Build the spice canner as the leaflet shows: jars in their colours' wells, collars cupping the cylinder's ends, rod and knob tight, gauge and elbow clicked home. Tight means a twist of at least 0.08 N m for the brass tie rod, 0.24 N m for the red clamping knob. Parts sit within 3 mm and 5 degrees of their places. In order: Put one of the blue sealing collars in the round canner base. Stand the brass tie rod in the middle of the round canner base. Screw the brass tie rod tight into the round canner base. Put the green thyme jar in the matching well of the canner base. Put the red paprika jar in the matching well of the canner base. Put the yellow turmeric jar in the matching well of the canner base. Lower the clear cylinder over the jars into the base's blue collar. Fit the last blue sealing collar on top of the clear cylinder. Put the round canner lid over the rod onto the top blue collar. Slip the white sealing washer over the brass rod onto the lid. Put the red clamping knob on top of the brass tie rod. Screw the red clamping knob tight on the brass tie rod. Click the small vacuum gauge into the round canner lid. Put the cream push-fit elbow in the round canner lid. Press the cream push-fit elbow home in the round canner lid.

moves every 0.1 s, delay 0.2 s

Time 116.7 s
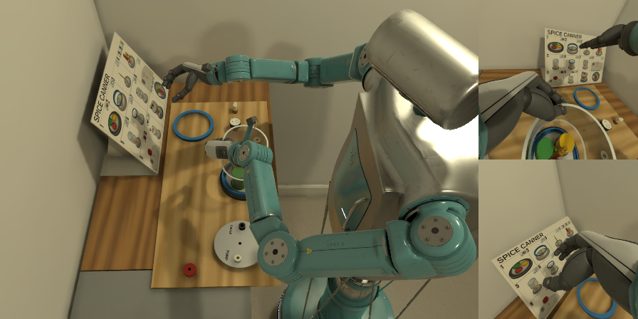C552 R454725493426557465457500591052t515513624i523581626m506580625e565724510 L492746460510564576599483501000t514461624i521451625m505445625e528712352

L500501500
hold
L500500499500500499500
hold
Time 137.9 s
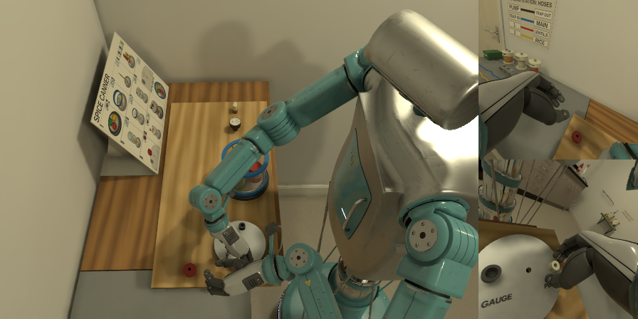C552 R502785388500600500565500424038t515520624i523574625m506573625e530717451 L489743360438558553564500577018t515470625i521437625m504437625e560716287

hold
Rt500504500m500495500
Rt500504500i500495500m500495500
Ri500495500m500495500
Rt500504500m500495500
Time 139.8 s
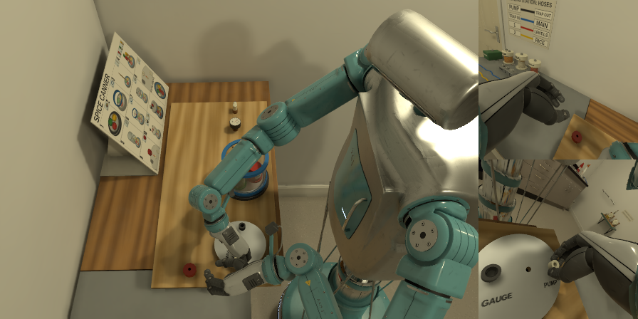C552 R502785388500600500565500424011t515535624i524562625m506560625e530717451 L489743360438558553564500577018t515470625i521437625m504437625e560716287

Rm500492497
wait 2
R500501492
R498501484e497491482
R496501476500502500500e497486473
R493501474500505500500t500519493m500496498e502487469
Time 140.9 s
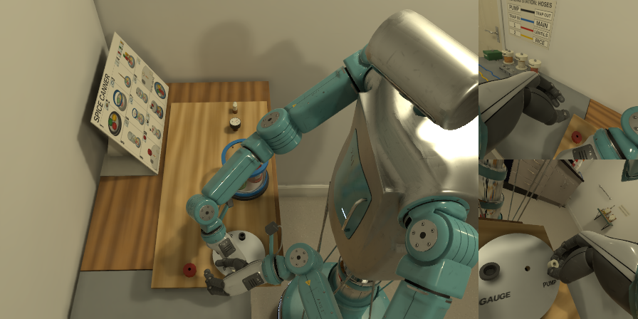C552 R498785379500600500555500416010t517535624i524562625m506558624e530713443 L489743360437557553564500577018t515470625i521437625m504437625e561716287

R477501513500529500500t500516494
R479501515500529500500
R480501518500529501500
R482501520501529501500i498487496
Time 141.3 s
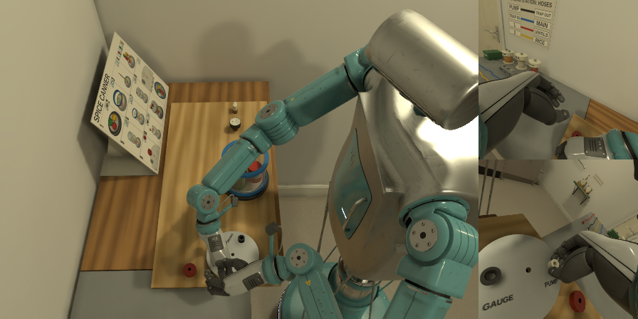C552 R489785382501600500518500402010t516536623i524563625m506559624e529716455 L489743360438558553564500576018t515470625i521437625m504437625e561716287

R485501522501529500500
R487501522500529500500i498489496
R489501524500528500500i497488496e503500529
R492501525501528500500
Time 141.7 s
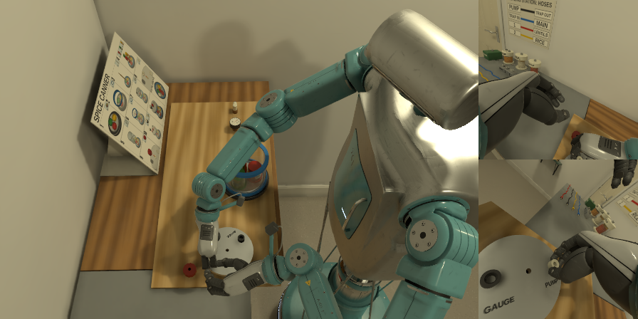C552 R483785390500600500476500403010t515536623i525562625m506559625e531718468 L489743360438557553564500576018t515470625i521437625m504437625e560716287

R494501525501529500500
R497501525500529500500
R500501525500529500500
R502501525501529500500
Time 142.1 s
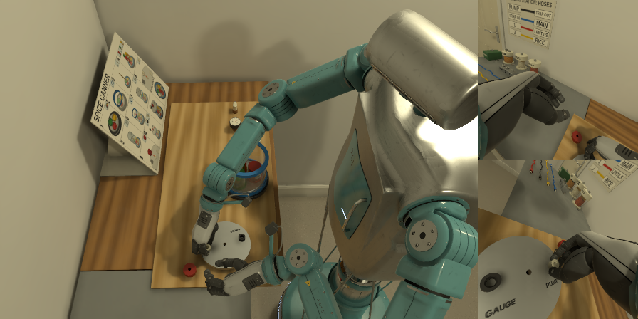C552 R480785399500600500439500420010t515536623i525562625m506560625e534720478 L489743360438558553564500576018t515470625i521437625m504437625e560716287

R504501525501528500500
R506501524500528499500
R509501523500529499500
R512501521501529500500
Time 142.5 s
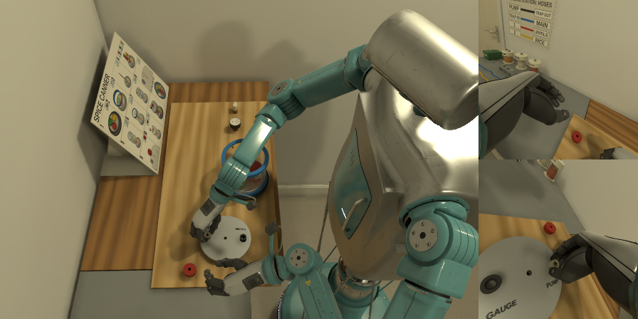C552 R481785409500600500413500451010t514536623i525562625m506560625e542726483 L489743360438558553564500576018t515470625i521437625m504437625e560716287

R514501520501528500500
R516501518500528500500e514512499
R518501516500528499500
R519501514500528499500
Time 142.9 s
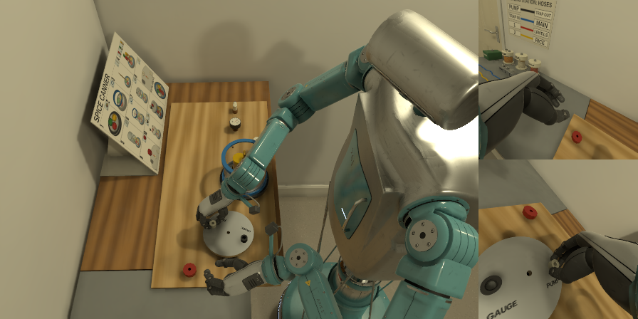C552 R486785418500600500400500491010t514536623i525562625m506560625e550732483 L489743360438558553564500576018t515470625i521437625m504437625e560717287

R521501512500528499500t503516494m500493497
R522501510500528500500
R523501507501528499500i497487496
R523501505501527499500
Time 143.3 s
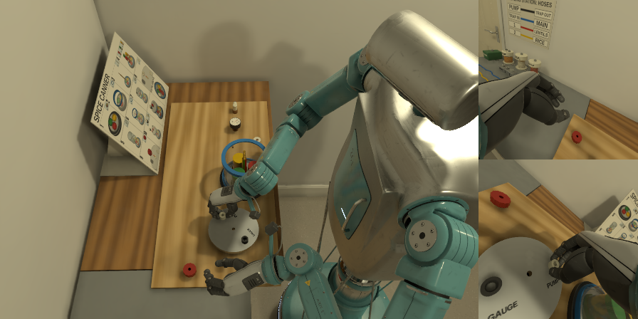C552 R494785424500600499405500532010t514536623i525562625m506560625e556738479 L489743360438558553564500576018t515470625i521437625m504437625e560717287

R521501502500524499500e509507482
R518501501500520499500
R511501500500512499500
hold
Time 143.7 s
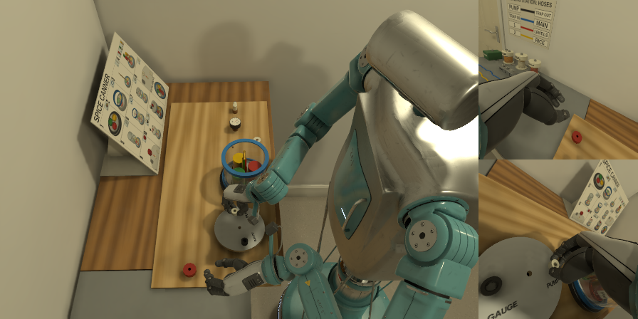C552 R503785426500600500424500565010t514536623i524562625m506560625e560741472 L489743360438558553564500577018t515470625i521437625m504437625e560716287

hold
R501501499500500500500
Rt504517495
hold
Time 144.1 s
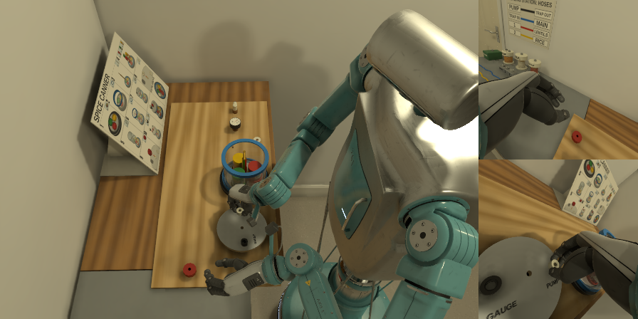C552 R505785426500600500429500570010t514536623i524562625m506559625e561742471 L489743360438558553564500576018t515470625i521437625m504437625e560716287

hold
R499501500t502509497i499494498m500497499
Rt500500499i500499500m500499500
Rt500499500i500501500m500501500
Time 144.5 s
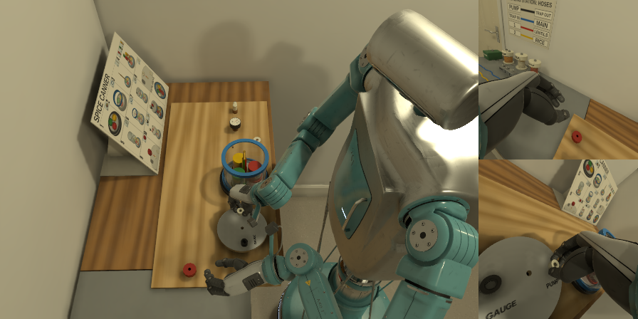C552 R505785426500600500429500570011t515535624i524562625m506559625e561742470 L489743360438558553564500576018t515470625i521437625m504437625e560716287

Rt500499500i500502500m500502500
Rt500499500i500503500m500503500
Rt500498500i500503500m500503500
Rt500489500i500509500m500510500
Rt501487500i499511500
Rt501486500i499510500
Rt501489500i499507500m501503501
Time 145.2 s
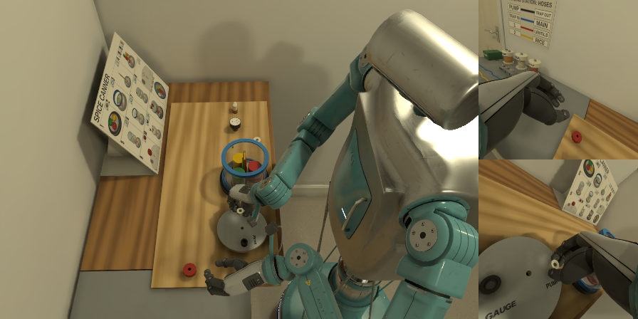C552 R505785426500600500429500570023t514529624i525568625m506566625e561742471 L489743360438558553564500577018t515470625i521437625m504437625e560716287

hold
Rt500499500i500501500
Rt500505500i500499500m500499500
Rt500514499i500494500m500496499
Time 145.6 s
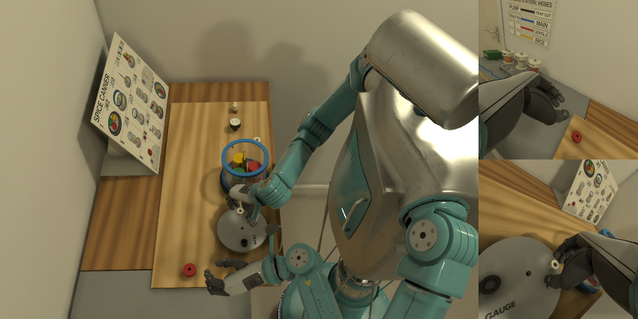C552 R505785426500600500429499570042t515517624i523576625m507571625e561742471 L489743360438558553564500577018t515470625i521437625m504437625e560716287

Rt501520497i499491499m500492498
Rt501520496i499491498m500492497
Rt500494501i501499500m500504501
Rt499488502i501503501
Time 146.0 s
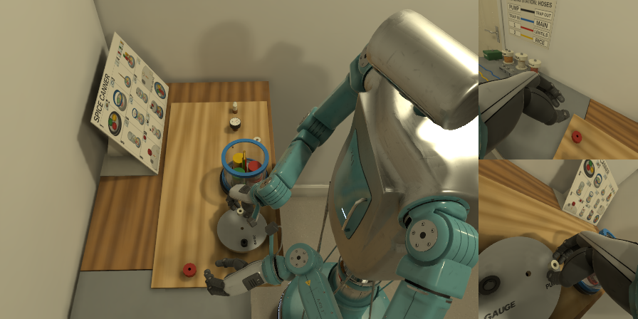C552 R505785426500600500429500570018t516533622i523569624m507564623e561742471 L489743360438558553564500577018t515470625i521437625m504437625e560716287

Rt499484503
R500500500
hold
R500500500
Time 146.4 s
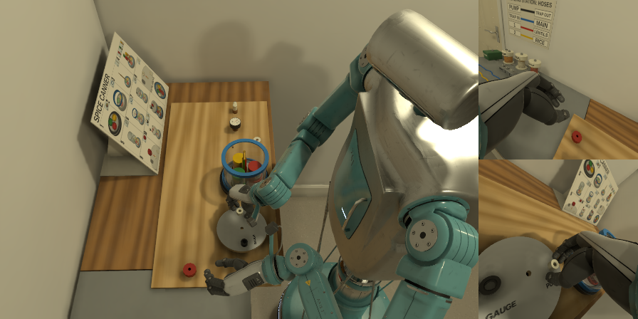C552 R505785426500600500429500570035t515521625i524571625m507571625e561742471 L489743360438558553564500576018t515470625i521437625m504437625e560716287

R500494500
R500487500
R500482499t500502500
R500483500t500503500
R500489500
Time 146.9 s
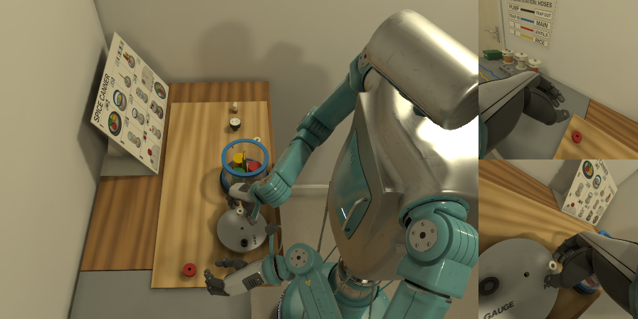C552 R505782426500600500429500570038t515519625i524571625m507571625e560741471 L489743360438558553564500577018t515470625i521437625m504437625e560716287

Rt500502499
hold
hold
hold
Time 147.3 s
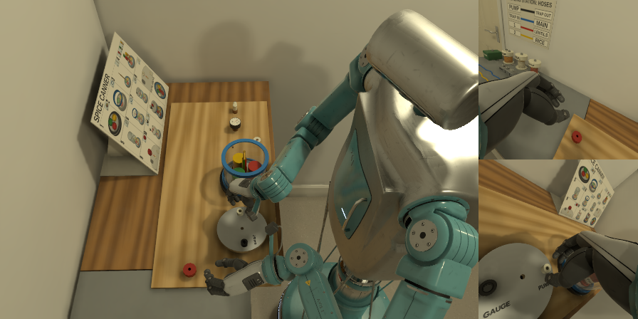C552 R505778426500600500429500570034t515522624i524571625m507571625e559741471 L489743360438558553564500577018t515470625i521437625m504437625e560716287

Lt500501500i500498501m500500499
Lt500510502i499488503m500507494
Lt500525502i497473502m501519476
Lt500536499i496464498m502518462
Lt500533497i495470496m502510460
Lt500522496m501501474
Lm500500487
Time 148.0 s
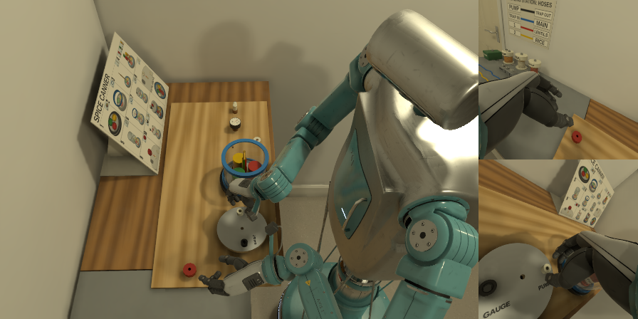C552 R505778426500600500429500570034t515522624i524571625m507571625e559741471 L489743360438558553564500577051t515497626i518406627m505456595e560716287

Lm500501494
Lm500501497
hold
hold
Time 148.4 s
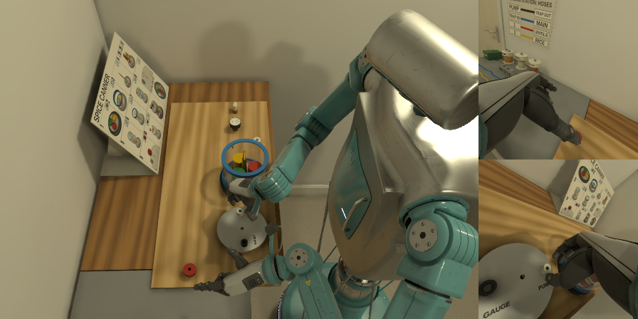C552 R505778426500600500429500570034t515522624i524571625m507571625e559741471 L489743360438558553564500577072t515512623i516395624m506456575e560716287

hold
Rt500499501i500502501
Rt500492502i499510502m499491494
Rt500480502i497520502m498480479
Rt500475500i493527499m499474460
Rt501474498i495523497m501482457
Rt500482497i494515496
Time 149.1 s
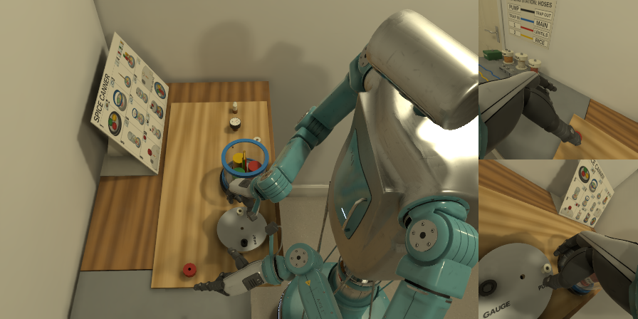C552 R505778426500600500429500570051t515505626i521591628m505551605e559741471 L489743360438558553564500577072t515512623i516395624m506456574e560716287

Rm501498490
Rm500500496
Rm500500498
hold
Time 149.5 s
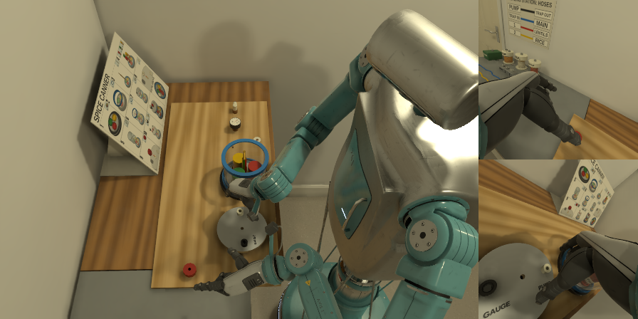C552 R505778426500600500429500570072t515488623i515606624m506543576e559741471 L489743360438558553564500577072t515512623i516395624m506456574e560716287

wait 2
R500500500499490500500t500505501i500499500 L502505506500502500500t500495501i499505501
R499500500497480500500t500511502i500494502 L506512513500505500500t500488502i499511502
R499500501496475500500t500516501i500489501e500493533 L510522523500509500500t500483501i500516501
R499500501496474501500t500514500i500485501 L514531532500513500500t500486500i500513500
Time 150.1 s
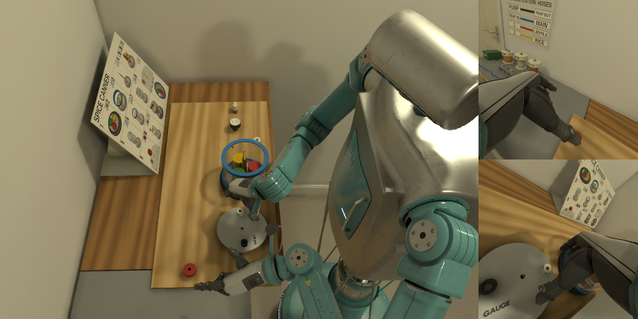C552 R505778426500600499422500563069t515490623i515605624m506543575e560741475 L490744362439557554566500575068t515510623i515398625m506456574e561718288

R499500501497474501500t500511500i500488500 L516536537500515500500t500489500i500510500
R499500501497474501500t500511500i500489500 L517536538500516500500t500489500i500511500e501514513
R499500501496475501500t500514500i500488500 L517536538500516500500t500485500i500512500e499513515
R498500501496475500500t500512500i500488500 L516536538500516500500t500488500i500511500e499514517
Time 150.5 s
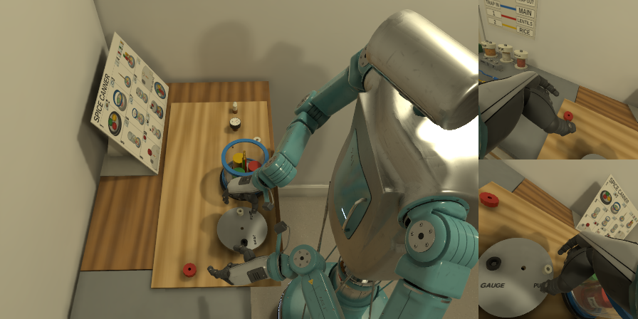C552 R504778426500600495405502530045t515506624i515589625m506543575e560736489 L496757376450558564579500562043t515493624i515414625m506456574e562724293

R498500501496475500500t500504500i500489500 L516536538500515500500t501489499i501509499m500500499e499514518
R499500501496475501500t500502500i500495500 L516534535500514500500t500502500i500502500m501500500e498513519
R499500501496475501500t500501500i500497500 L512525526500511500500t500499500i500501500m500500501
R499500501497477500500t500503500 L507516517500507500500t500489498i501514497m500500499
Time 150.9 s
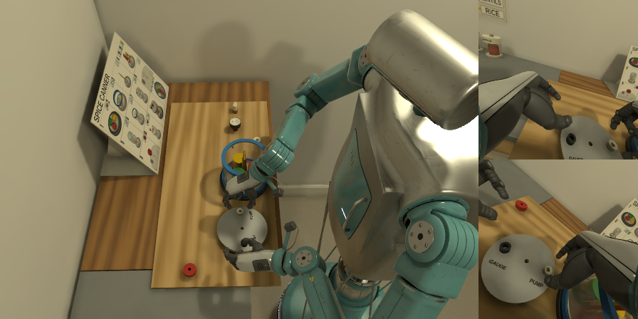C552 R504778426502599490400502493026t515518625i515575625m506543575e560730500 L504772392465557574591500542022t515479624i516427625m506457574e562730301

R499500500498485500500i500494499m500500499 L503508508500504500500t500499500i500501500m499500500
R499500500i500499500m500500499 Li500498500
Rm500501500 L501501500m500500501
Rm500500501
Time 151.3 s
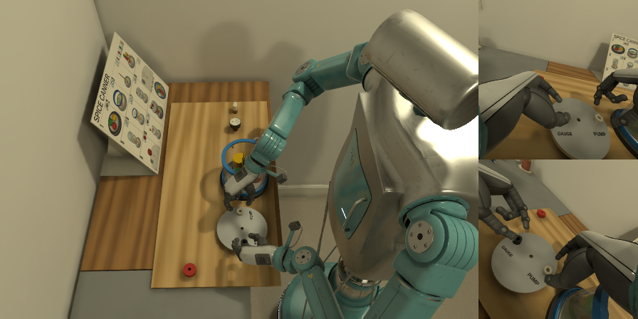C552 R503778426505599487406500466022t515520625i515572625m506543574e559725505 L507779399472557577594500534016t515475623i516433624m506457574e562732303

hold
hold
R501507499 L500507500
R501514498 L501513500
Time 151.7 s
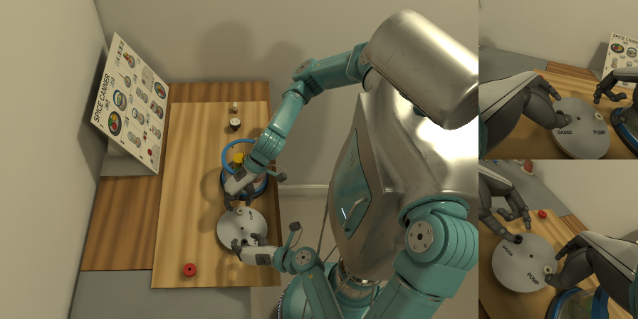C552 R503778426505599487406500467023t515520625i515573625m506543575e559725505 L507779399472557577594500534023t515480624i516427625m506457574e562732303

R501516499 L501516500
R501514500 L501514500
R501508500 L500508500
L500503500
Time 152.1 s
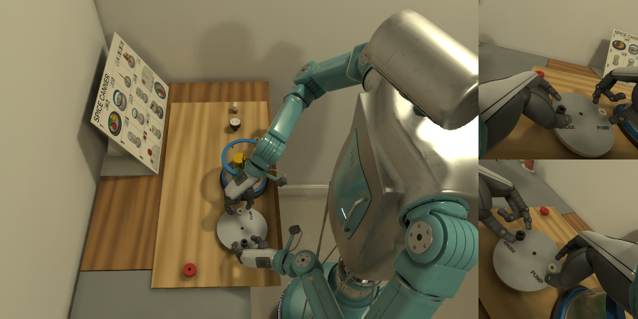C552 R504784426505599487406500467023t515520625i515573625m506543575e560727504 L507785399472557577594500534023t515480624i516427625m506457574e563734305

R500500500
Rt500503500i500497500 Lt500497500i500501500
Rt500505500i500495500 Lt500495500i500504500
Rt500505500i500495500 Lt500495500
Rt500505500i500495500 Lt500496500
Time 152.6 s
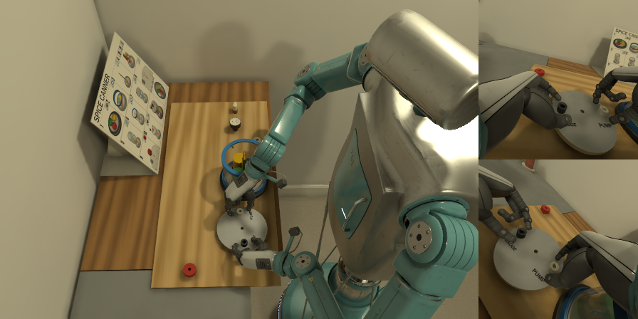C552 R504784426505599487406500467021t515522625i515572626m506543575e561727504 L507785399472557577594500534022t515479624i516427625m506457574e564734305

Rt500502499 Lt500496500i500503500
Rt500507498i500492498m500500498 Li500503500
Rt500501500i500498500m500500499
Rt500506499i501494498m500500498
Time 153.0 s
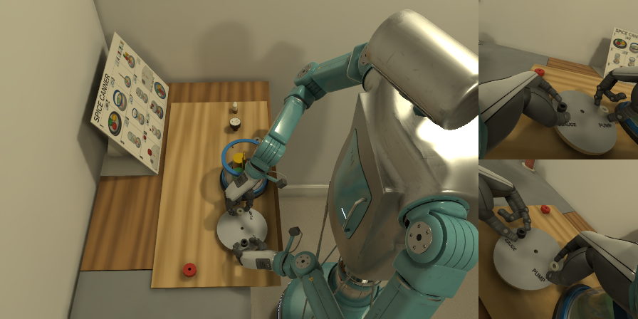C552 R504784426505599487406500467013t516527624i516567626m506543575e561727504 L507785399472557577594500534014t515473624i516431625m506457574e564734305

Rt500510498i501490497m500500497 Lt500494499i500506499m500500498
Rt501513496i502487496 Lt499500500i500499500m500499500
Rt500496501i499504501m500500502 Lt500495499i500505499m500500499
Ri499505502m500500502 Lt500502501i499499501m500500501
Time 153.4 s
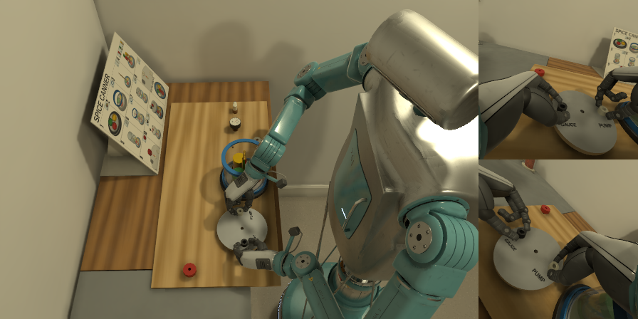C552 R504784426505599487406500467006t515532623i516562624m506543571e561727504 L507785399472557577594500534009t515470624i516435625m506457574e564734305

R500500500t499494502i498506502m500500502 Lt501498500i500503500
R500502500t499497501i499502501m500500501 L500502500t501493498i501507498m500500498e505503501
R500504500t500503500i500496499 L500504500t501486496i502513496m500500497e508505502
Rt500508499i501491499 Lt501486496i502513496
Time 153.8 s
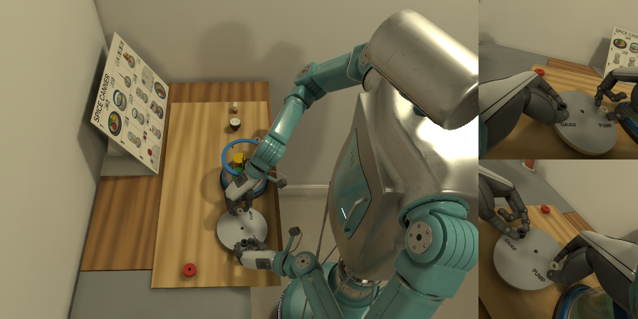C552 R504785426505599487406500467013t515527625i515567626m506543573e561727504 L507785399472557577594500534008t515470624i516436625m506457574e564735305

R500502500 Lm500500497
Rt500506500i500497500 Lm500500497
Rt500502499i500497499 Lt500487496m500500497
Rt501509497i502491497m500500498 Lm500500497
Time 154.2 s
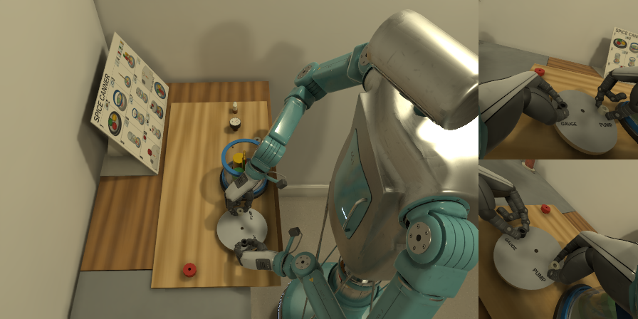C552 R504785426504599487406500467007t515531625i515562626m506543574e561728504 L507786399472557577594500534005t516467624i516438624m506456570e566735306

Rt502514495i503485495m500500497
Rt502516495i503484494 Lm500500497
Rm500500497
Ri502485495m500500497 Lm500500497
Rm500500497
Rm500500497
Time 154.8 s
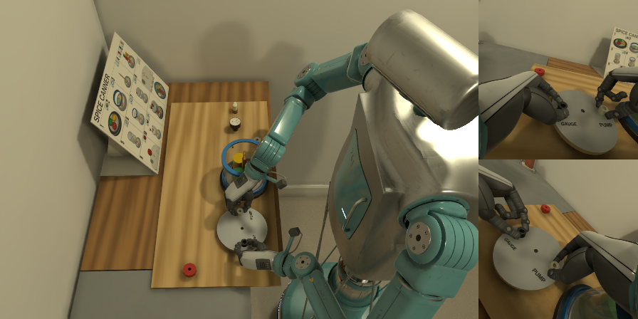C552 R504785426505599487406500467005t515532624i516561625m506543570e561728504 L507786399472557577594500534005t516467624i516438624m507456565e566735306

Lm500499499
Rm500500497
R500498500 L500498500
R500492500m500500497 L500493500
R500482501 L500483501
R500471504e493487510 L500471504
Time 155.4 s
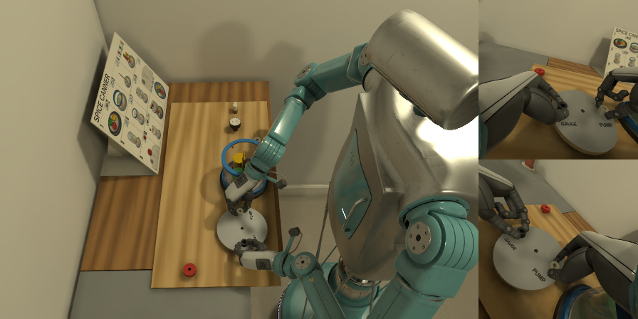C552 R504785426505599487406500467005t515532624i516561625m507543565e560727504 L507786399472558577594500534005t516467624i516438625m507455563e566735305

R500462508m500501499 L500462507500501500500
R501455511 L500455510e485490496
R501451512500501500500 L500451512500501500500e482490499
R501451513 L500451513e481491502
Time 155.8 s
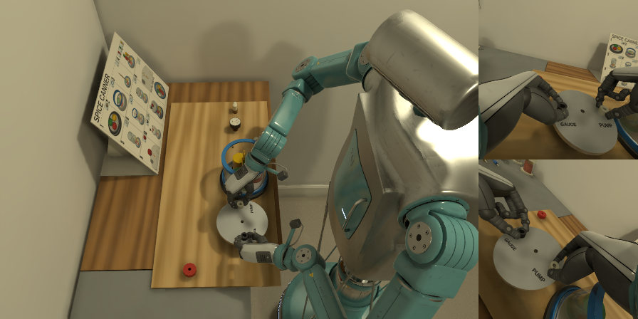C552 R504772428504599487406500467005t516532624i516561625m507544563e558721509 L507773401473558577594500533005t515467624i516438625m507455563e562732303

R501455516500501499500 L500455515501502500500e481493507
R501460520500502499500 L500460519e481496513
R502468526500503500500 L500468526500503500500e481500522
R503477533500503500500 L500477533500503500500e481502529
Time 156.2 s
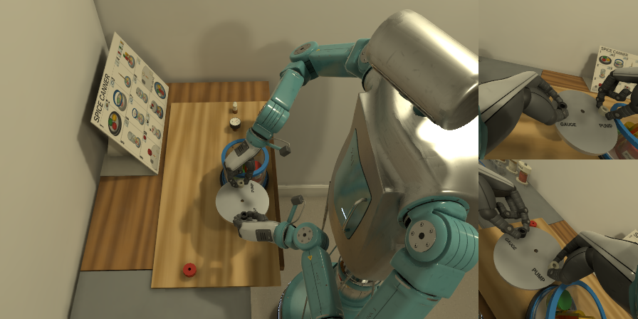C552 R505753434505599487405500468006t516532624i516561625m507544563e557712516 L507754407474557578595500532005t515467624i516438625m507455563e554729307

R503486540500503500500 L500486539500503500500e482504536
R503493546500504500500 L499493545500504501500e485505541
R504497549500504500500 L499497548500505501500e487504543
R504499550500504500500 L500499549500505500500e490502544
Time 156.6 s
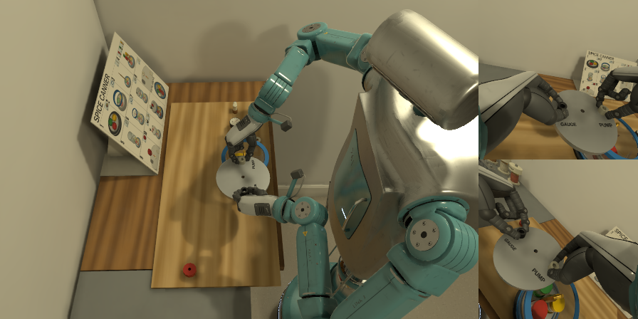C552 R506744449504599487404500473006t516532624i516561625m507544563e566699527 L508745421478558579596500527005t515467624i516438625m507455563e546731321

R503502544500504500500 L500502544500504500500e493501539
R503506535500503499500 L500506534500503500500e497501530
R502507522 L500507521e500501518
R501504510500501500500 L501504509501501500500e500500508
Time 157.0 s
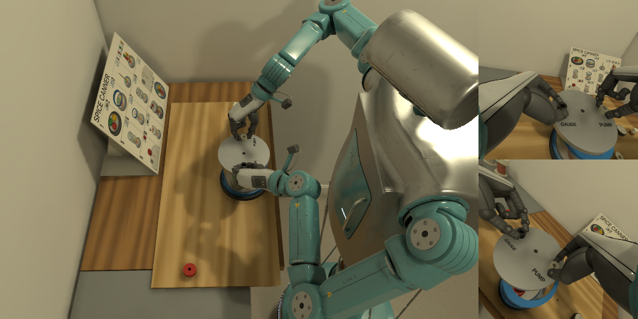C552 R507745468503599486402500478006t516532624i516561625m507544563e579684535 L508746441482558580598500521005t515467624i516438625m507455563e543732338

L500501502t502487496
hold
hold
R500500500
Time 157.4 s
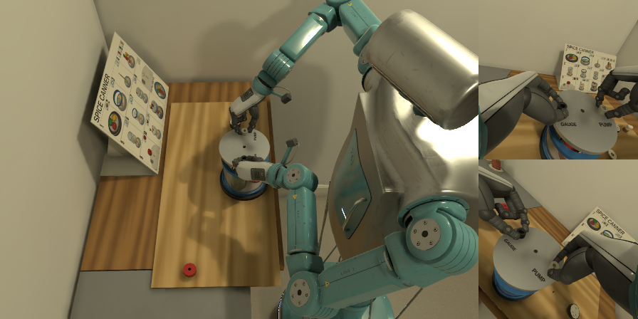C552 R508746472503599486402500480006t516532624i516561625m507544563e581683535 L508747445484557580598500520005t515467624i516438625m507455563e543732340

hold
hold
hold
R501500501499500500500 L501499500499500500500
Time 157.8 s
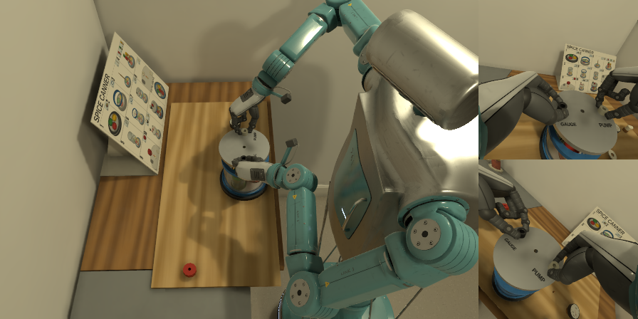C552 R508747472503599486402500480006t516532624i516561625m507544563e581683535 L508747445484557580598500520005t515467624i516438625m507455563e543732340

R501501501498501500500 L501500501498501500500
R501503501 L501502501498501500500
R500506500 L500505500
R500509500 L500509500
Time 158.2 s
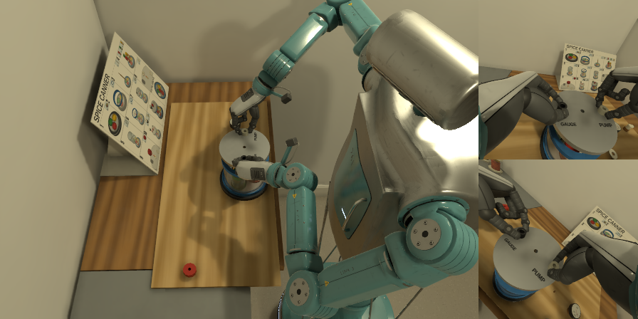C552 R508747473503599484402500480006t516532624i516561625m507544563e581682535 L508748445484559579598500520005t516467624i516438625m507455563e543731340

R500511500 L500512499
R501512500 L501513499
R501512500 L501512500
R500511500 L500512500
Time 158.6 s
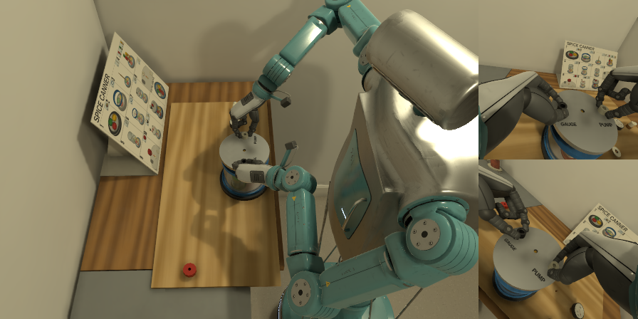C552 R508752473503599484402500480006t516532624i516561625m507544563e581684535 L508752445484559579598500519005t516467624i516438625m507455563e545733340

R500510500 L500510500
L500505499
R500501500
R500500500
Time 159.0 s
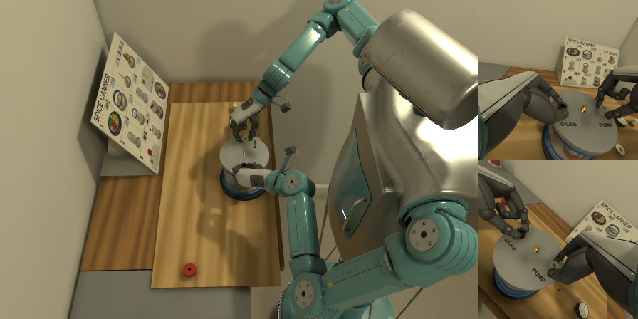C552 R508756473503599484402499480006t516532624i516561625m507544563e580687534 L508757445484559579598500519005t516467624i516438625m507455563e546734340

L500500500
hold
R500501500t501508498i501492498 Lt501494498i500506498
Rt501500500i500499500 Lt499500500i500500501
Rt500499500i500501500 Lt500501500i500499500
Rt500498500i500502500 L500501500t500502500i501499500
Rt500498500i500502500 L500501500t500502500i500498499e497498500
Rt500497500i500503500 Lt500503500i500497500
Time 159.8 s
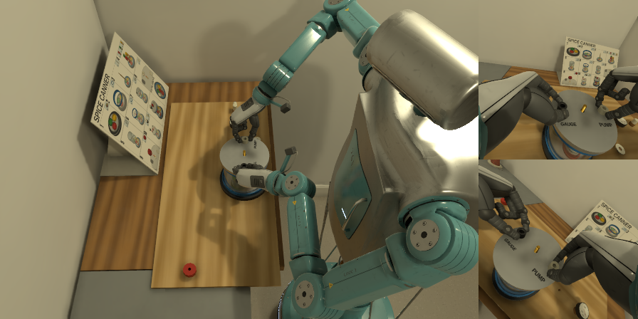C552 R508756473503599484402499480008t516530624i516562626m507544563e580687534 L508757445484559579598500519008t515469624i516436625m507455563e546734340

Rt500491500i500510500m500500503 Lt500507500i500493500m500501504
Rt499490500i499511499m500499504 Lt500507500i500494500m500501507
Rt499490500i499510499m500500507 Li499496500m500502507
Rt499492500i499505500m500500506 Lm500500506
